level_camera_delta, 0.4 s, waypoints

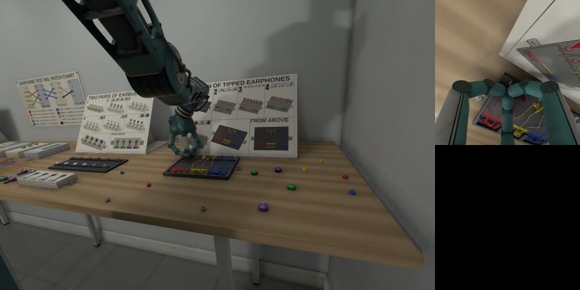R -135 242 667, 0 100 0, 96 0 -28, 5, tips 0 -13 135, 9 5 134, -8 5 135. Base. Camera 255, -3 30 95, 100 10 0

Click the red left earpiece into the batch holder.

R500497500500500500501t500500500i500500500m499500500
